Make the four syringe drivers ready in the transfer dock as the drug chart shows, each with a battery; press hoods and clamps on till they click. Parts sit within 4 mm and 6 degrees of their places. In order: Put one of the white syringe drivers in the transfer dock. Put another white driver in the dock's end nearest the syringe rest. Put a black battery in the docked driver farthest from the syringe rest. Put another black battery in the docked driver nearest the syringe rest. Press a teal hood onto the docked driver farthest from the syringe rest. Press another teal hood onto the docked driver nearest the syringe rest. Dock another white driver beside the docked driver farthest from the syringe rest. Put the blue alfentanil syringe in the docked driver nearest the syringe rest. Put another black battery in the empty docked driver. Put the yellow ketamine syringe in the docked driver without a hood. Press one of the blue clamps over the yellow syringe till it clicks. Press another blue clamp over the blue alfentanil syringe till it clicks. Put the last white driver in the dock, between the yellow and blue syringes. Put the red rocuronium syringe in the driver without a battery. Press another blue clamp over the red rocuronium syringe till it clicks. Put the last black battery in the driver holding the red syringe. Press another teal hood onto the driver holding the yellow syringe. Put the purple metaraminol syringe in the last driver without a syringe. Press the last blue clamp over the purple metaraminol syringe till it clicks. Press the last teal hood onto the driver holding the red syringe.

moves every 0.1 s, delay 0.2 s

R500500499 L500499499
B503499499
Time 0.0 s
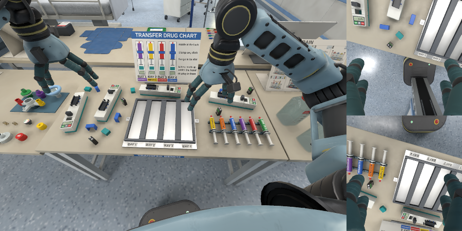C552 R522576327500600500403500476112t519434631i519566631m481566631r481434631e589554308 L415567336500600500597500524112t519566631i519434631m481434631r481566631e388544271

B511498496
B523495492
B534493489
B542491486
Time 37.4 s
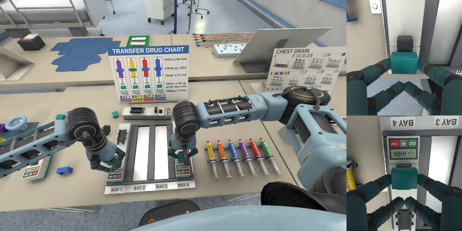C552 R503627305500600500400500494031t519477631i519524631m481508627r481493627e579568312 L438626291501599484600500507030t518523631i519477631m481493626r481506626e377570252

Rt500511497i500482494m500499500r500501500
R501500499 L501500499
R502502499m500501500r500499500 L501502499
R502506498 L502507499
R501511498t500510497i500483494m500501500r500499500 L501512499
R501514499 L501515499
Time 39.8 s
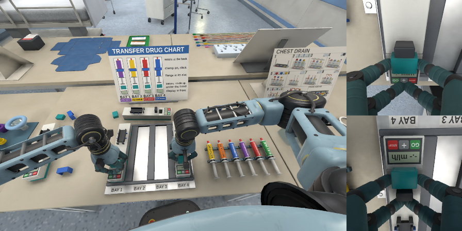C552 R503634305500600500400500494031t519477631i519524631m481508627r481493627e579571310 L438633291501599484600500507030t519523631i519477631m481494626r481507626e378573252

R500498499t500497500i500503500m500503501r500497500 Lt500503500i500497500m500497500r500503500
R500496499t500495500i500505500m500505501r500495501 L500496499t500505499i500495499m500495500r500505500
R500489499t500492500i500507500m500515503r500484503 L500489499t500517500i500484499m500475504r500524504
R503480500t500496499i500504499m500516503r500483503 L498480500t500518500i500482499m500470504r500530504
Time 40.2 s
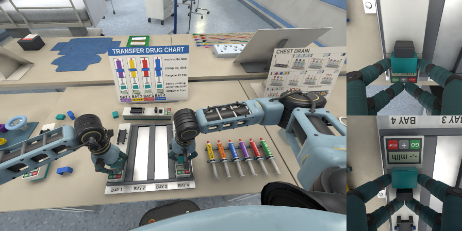C552 R503634305500600500400500494037t519474631i519527631m481510627r481491627e579571311 L438633291501599484600500507037t519526631i519473631m481491626r481509626e378573252

R512471501t500499500i500501500m500515503r500485503 L491470502t500512500i500487500m500472504r500527504
R524467502r500490502 L480464505501499500500i500494500r500517501
R542476504m500506501e543479480 L464470509502498500500m500491500r500509500
R556489506t500501500i500499500e556480467 L449480512502497500500m500496500
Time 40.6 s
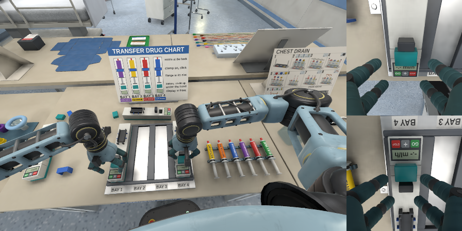C552 R506627305499600500400499494044t519470631i519530631m481526630r481474630e583568310 L436626292501599485600500507068t519542631i519458631m481463631r481537631e377570251

R567502507e563481454 L437491515503496500500
R573509507 L431497517503496501500m500499500
R575512508r500499500 L428501518504495501500m500499500
R575513508 L427502518504495501500
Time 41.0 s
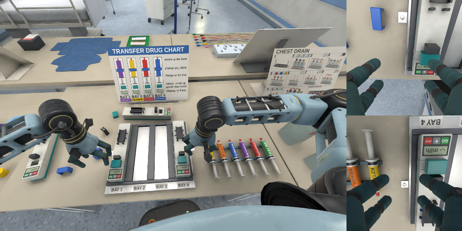C552 R524625308499600500400499494043t519471631i519530631m481529631r481472631e600562298 L419621296503599487599499511068t519542631i519458631m481459631r481541631e372564242

R575513508500499499500 L426503517504495502500
R574514508 L426503517504496502500
R569516507 L426503518504496502500
R561519506 L427503518504496502500
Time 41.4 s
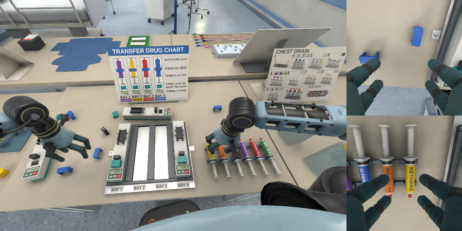C552 R546629311499600500400499493043t519471631i519530631m481529631r481471631e614556279 L397622302503600491599499516068t519542631i519458631m481458631r481541631e370562235

R545522504 L427503518504495502500
R528523502 L427504518504495502500
R514517501 L426504518505495502500
L427504518505496502500
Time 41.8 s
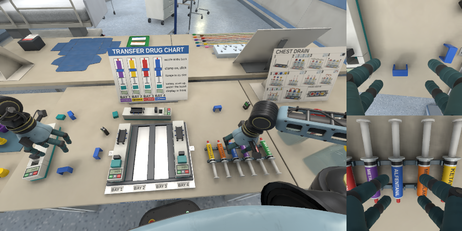C552 R562635313499600500400499493043t519471631i519530631m481529631r481471631e618552268 L374623308502600495598499520068t519542631i519458631m481458631r481541631e369561235

R502504500 L433507516504497502500
L441511514503497502500
L458517510
R500500499 L474520506
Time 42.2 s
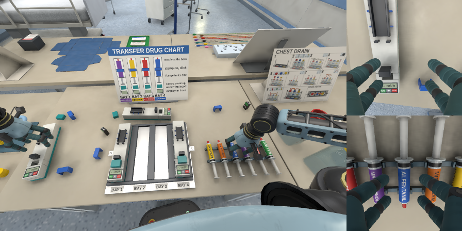C552 R564638313500600500400500493043t519471631i519530631m481529631r481471631e618552268 L351625314502600499597498525068t519542631i519458631m481458631r481541631e371563240

L488516503
L496510501
hold
hold
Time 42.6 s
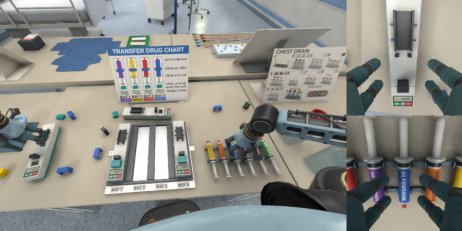C552 R564638313500600500400500493043t519471631i519530631m481529631r481471631e618552268 L346630315501600499597499525068t519542631i519458631m481458631r481541631e372565244

hold
hold
hold
Rt500505500i500495500m500496500r500504500 L500507500
R500501499t500508498i500488497m500489498r500511498 L500515500501500500500
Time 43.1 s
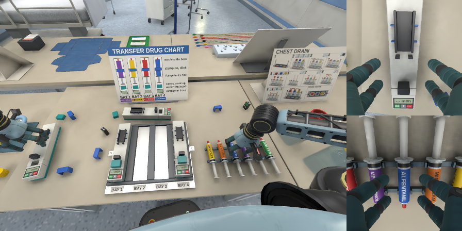C552 R564638313500600500400500493043t519471631i519530631m481529631r481471631e618552268 L346630315500600500597500525068t519542631i519458631m481458631r481541631e372565244

R500508499t500504500i500496500m500496500r500504500 L500524500
R500516499t500509498i500486496m500486497r500514497 L500529500
R501521499t500499501i500502501m500502501r500498501 L500528500
R501522499 L500524499
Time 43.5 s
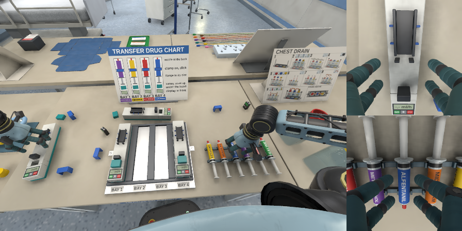C552 R564640313500600500400500493028t519477630i519522630m481522630r481478630e618552269 L346636315501600500597499525068t519542631i519458631m481458631r481541631e373567245

R501516499 L501515499
L501508499
Rt500499500
hold
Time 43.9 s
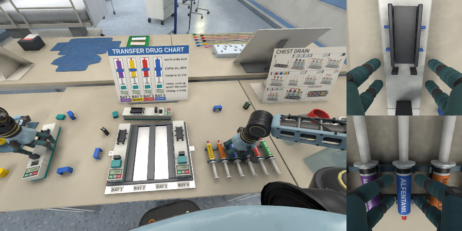C552 R564646313500600500400500493031t519476631i519523631m481523631r481476631e617554271 L346642315501600500597499525068t519542631i519458631m481458631r481541631e374569246

R500500499
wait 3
Rt500511500i500489500m500489500r500511500 Lt500489500i500512500m500511500r500489500
Rt500507498i500490497m500490497r500510497 L500498499t500492500m500512500r500488500
Rt500504500i500496500m500497500r500504500 Lt500496500i500504500m500504500r500495500
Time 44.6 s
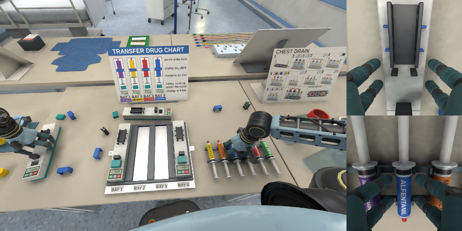C552 R564646313500600500400500493029t519477631i519523631m481523631r481477631e617554271 L346643315500600500597500525065t519540631i519459631m481460631r481540631e374569246

Rt500500501m500499500r500502500 Lt500500501i500501500m500499500
Rt500511497i500485495m500485495r500516495 L501498499500501501500t500487498i500518497m500518497r500482497
Rt500522490i500469484m500469484r500532484 Lt500475494i500536489m500536489r500464489
Rt500528484i500460474m500460474r500539474 Lt500468489i500546480m500546480r500454480
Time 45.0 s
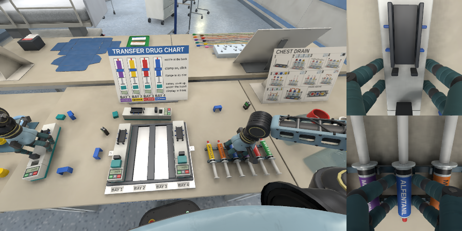C552 R564646313500600500400500493019t519483631i519517631m481517630r481483631e617554271 L346642315500600500597500525053t519534631i519466631m481465631r481534631e374569246

R501497499t500526485 L500496499500500500500t500472491i500542482m500542483r500458483
R501490499t500525486i500461474 L500488499t500476493i500538486m500538486r500463487
R499481499t500524487 L501478499t500479494i500534488m500534488r500467489e496489497
R494469501 L505463499t500481495i500532490m500532490r500470490
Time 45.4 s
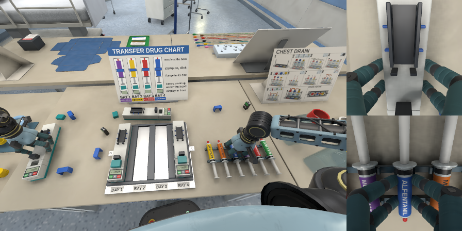C552 R564645312500600500400500493014t519486629i519516630m481516630r481486630e617554271 L346642315500600500597500525049t519532631i519467631m481467631r481532631e374569246

R486461504 L511450499t500482496i500530491m500530491r500471492
R472462509 L521445499501501500500t500483496i500529492m500529492r500472492
R458468515 L532447499501502501500i500528492m500528492r500473492
R445476519 L545456499500503501500
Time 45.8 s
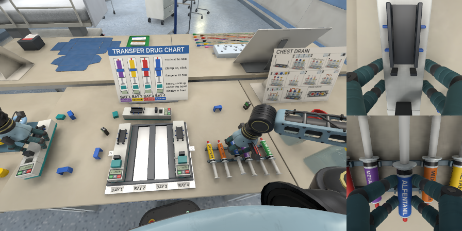C552 R560635314500600500400500493014t519486629i519516630m481516630r481486630e617552270 L349630315500600500597500525050t519532631i519467631m481467631r481533631e372564243

R438481522e469518562 L556465499500503501500
R434484523500501500500 L566477499500503501500
R433485523 L572486498500504500500
R433486522 L576492498500504500500
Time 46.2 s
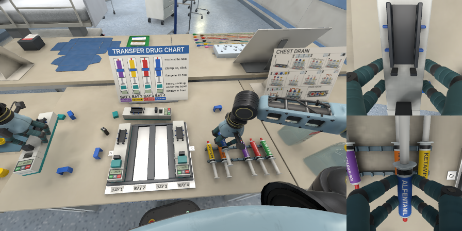C552 R540628321500600499400500493014t519486629i519516630m481516630r481486630e610558287 L366618315498600501598502522050t519533631i519467631m481467631r481533631e370560238

R432486522 L578496498500504500500
R432486522 L579497498500504500500
R433487522 L579498498500504501500
R438492521 L580498498
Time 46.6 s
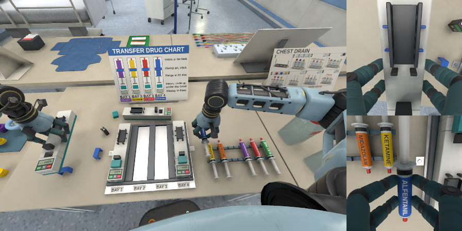C552 R522624327501600499400501494014t519486629i519516630m481516630r481486630e594562304 L386617315497600501598503518050t519532631i519467631m481467631r481533631e371561239

R446500517 L580498498501503500500e512508530
R463510512 L579498498501504500500e515508534
R479516506 L579498498501504500500e519508538
R492515502t500523488i500460473m500461473r500536476 L579498498501504501500e524511542
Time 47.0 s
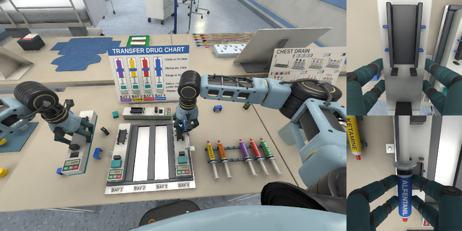C552 R504623333501600499400501494014t519486629i519516630m481516630r481486630e578564313 L410618315496600502599504515050t519533631i519467631m481467631r481533631e374564247

L579497498501504501500e528510544
L579498498501504501500e532510545
L577499498
R500500499 L571506498501503500500
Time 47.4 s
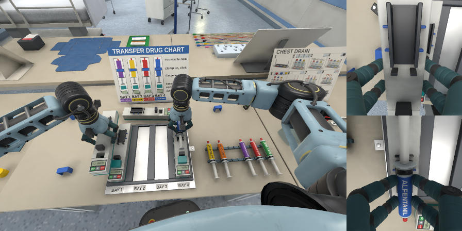C552 R502627334500600500400500494014t519486630i519516630m481516630r481486630e575566314 L433618315495600503599505511050t519533631i519467631m481467631r481533631e381567260

L562514498500503500500
L549526498
L535535498500502500500
L521536498
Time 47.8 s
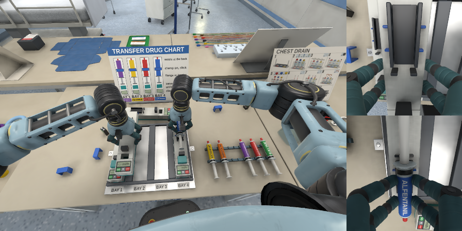C552 R501627334500600500400500494014t519486630i519516630m481516630r481486630e575566314 L453622315494600503600506508050t519533631i519467631m481467631r481533631e392571272

L511532498
L504521498
hold
hold
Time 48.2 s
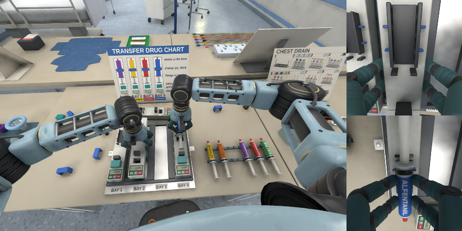C552 R501627334500600500400500494014t519486630i519516630m481516630r481486630e575566314 L459632315494600503600506507050t519533631i519467631m481467631r481533631e397575273

hold
hold
L500498499501500500500
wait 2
R501500498 L500498499500500500500
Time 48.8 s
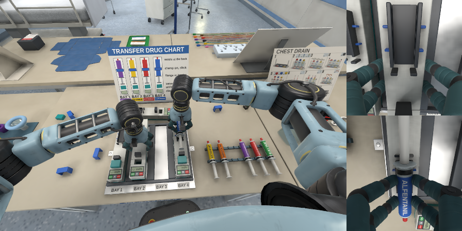C552 R501627334500600500400500494014t519486630i519516630m481516630r481486630e575566314 L459633315494600503600506507050t519533631i519467631m481467631r481533631e397576273

R501501498501500500500 L500499500
R501505498 L500502500
R500508498t500522489i500460472m500460472 L500504499
R500511498 L501504499
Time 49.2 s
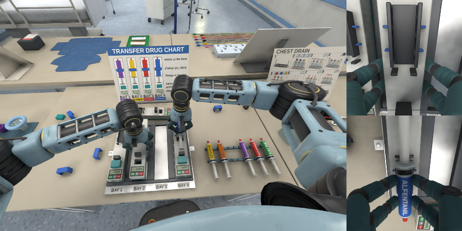C552 R502628334500600500400500494014t519486630i519516630m481516630r481486630e575566314 L459634315494600503600506507050t519533631i519467631m481467631r481533631e397576273

R500512498 L502502499
R500510498 L502502498500500500500
R500507499 L502503496
R500504499 L500504497499500499500
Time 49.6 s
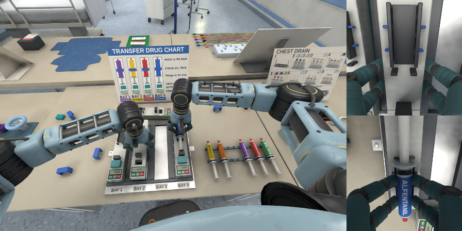C552 R502631333500600500400500494014t519486630i519516630m481516630r481486630e575567313 L459636315494600503600506507050t519533631i519467631m481467631r481533631e397577273

L499505498499500498500
L498506500498500497500
L498507501498500496500
L498506501498500496500
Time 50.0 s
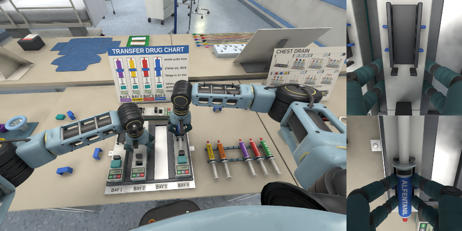C552 R501632334500600500400500494014t519485630i519516630m481516630r481486630e575568313 L459638315496600502600504507050t519533631i519467631m481467631r481533631e397577273

L498504500
L499502500
L499500500500500499500
hold
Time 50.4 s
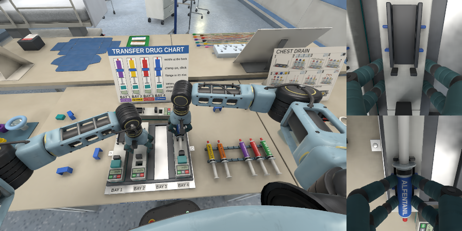C552 R501632334500600500400500494014t519485630i519516630m481516630r481486630e575568313 L459640315499600500600501507050t519533631i519467631m481467631r481533631e396578272

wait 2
Rt500512495i500478489m500477489r500520490 L500501499t500492499i500515497m500515497r500486497
Rt500499500i500499500m500499500r500499500 L500500499500501500500t500499500i500499500m500499500r500499500
Rt500498500i500502500m500502500r500498500 L500500499500500500500t500502500i500498500m500498500r500502500
R501499499t500497500i500505500m500504500r500497500 L500498499t500504500i500496500m500496500r500504500
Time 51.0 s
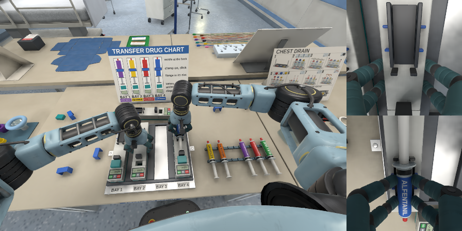C552 R501632334500600500400500494015t519485630i519516630m481516630r481485630e575568314 L458640315500600500600500507051t519533631i519466631m481466631r481533631e396578272

R500492499t500495500i500507500m500507500r500495500e499493502 L500491499t500507500i500495500m500495500r500506500
R501483498t500494501i500509501m500509501r500493500 L498482499i500495500m500494500r500506500
R507472495i500506501m500506501 L492470502499503500500i500497500m500497500r500504500
R516468488i500503501r500497501 L483464505498507500500t500501500
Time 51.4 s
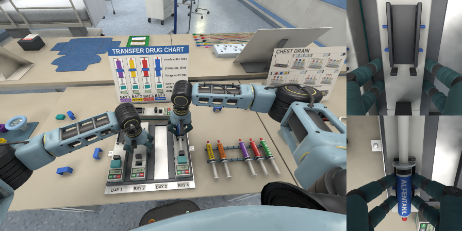C552 R502631334500600500400500494025t519480630i519520630m481520630r481480630e575566314 L459639315500600500600500507060t519538631i519462631m481462631r481537631e396578271

R530477480m500501500 L468467511497513500500
R542491472 L455476517496517500500
R550505466499500500500 L443487522495520500500
R554513463 L437493524495522501500
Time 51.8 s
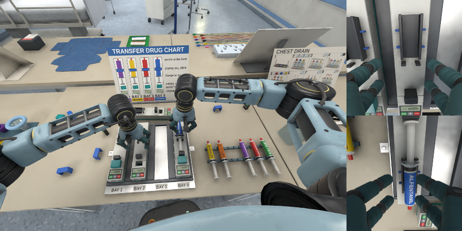C552 R507623330500600501400500494033t519476631i519525631m481525631r481476631e583563311 L453629317500600498600500499064t519540631i519460631m481460631r481540631e392572271

R556518461 L434497525494523501500
R556519462 L433498525495523502500
R551522465 L432499525495523502500
R543524470 L434500525495523502500
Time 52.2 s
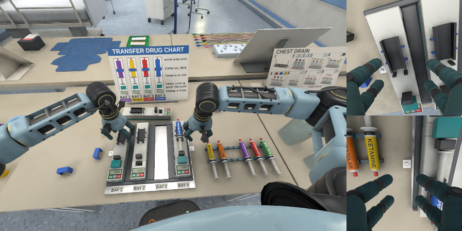C552 R525628318499600501400499494033t519476631i519525631m481525631r481476631e599562299 L431627326498600492596500473064t519540631i519460631m481460631r481540631e388568268

R530525479499500499500 L438504523496521502500
R518524486 L445509520497518502500
R508517493 L460514514498513502500
L476518508499508502500
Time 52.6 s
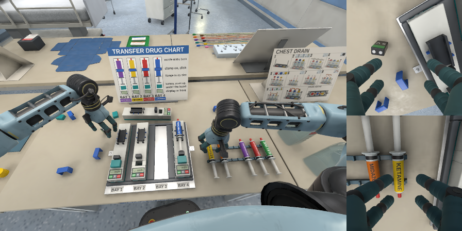C552 R536634312499600500400499494033t519476631i519525631m481525631r481476631e607561289 L414627332495599488589499454064t519540631i519460631m481460631r481540631e387566269

L489515503
hold
hold
hold
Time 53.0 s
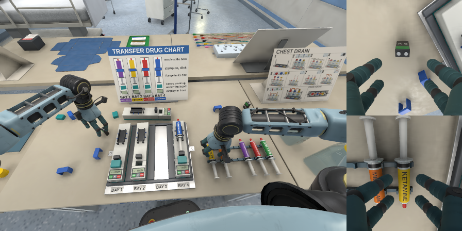C552 R537638310500600500400500494033t519476631i519525631m481525631r481476631e608562289 L406633335492599487584499446064t519540631i519460631m481460631r481540631e389567269

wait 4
R499500500
hold
hold
hold
